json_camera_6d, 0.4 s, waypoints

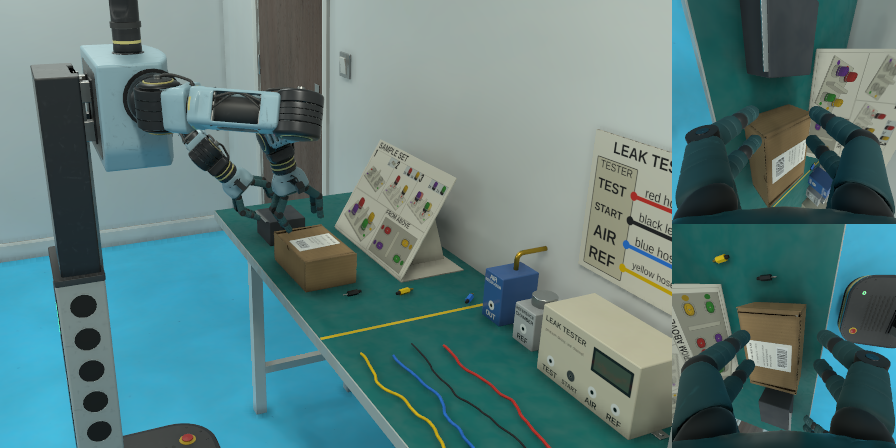R -85 -15 1810, 26 85 46, -87 41 -27, 69, tips 19 -43 131, 19 42 131, -19 42 131, -19 -42 131. L -201 -52 2033, 61 58 53, 67 -74 5, 52, tips 19 34 131, 19 -34 131, -19 -34 131, -19 34 131. Base. Camera 831, 1 -93 -36
{"right": {"position": [-0.085, -0.015, 1.810], "rotation": [0.421, 0.334, -0.843, -0.869, 0.414, -0.271], "gripper": 0.069, "thumb": [0.019, -0.043, 0.131], "index": [0.019, 0.042, 0.131], "middle": [-0.019, 0.042, 0.131], "ring": [-0.019, -0.042, 0.131]}, "left": {"position": [-0.201, -0.052, 2.033], "rotation": [-0.426, -0.324, 0.845, 0.666, -0.744, 0.051], "gripper": 0.052, "thumb": [0.019, 0.034, 0.131], "index": [0.019, -0.034, 0.131], "middle": [-0.019, -0.034, 0.131], "ring": [-0.019, 0.034, 0.131]}, "base": [0.000, 0.000, 0.000]}

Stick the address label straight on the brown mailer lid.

{"right": {"position": [-0.079, -0.015, 1.743], "rotation": [0.420, 0.328, -0.846, -0.871, 0.407, -0.275], "gripper": 0.070, "thumb": [0.019, -0.042, 0.131], "index": [0.019, 0.043, 0.131], "middle": [-0.019, 0.043, 0.131], "ring": [-0.019, -0.043, 0.131]}, "left": {"position": [-0.201, -0.052, 2.033], "rotation": [-0.427, -0.324, 0.844, 0.666, -0.744, 0.051], "gripper": 0.052, "thumb": [0.019, 0.034, 0.131], "index": [0.019, -0.034, 0.131], "middle": [-0.019, -0.034, 0.131], "ring": [-0.019, 0.034, 0.131]}, "base": [0.000, 0.000, 0.000]}
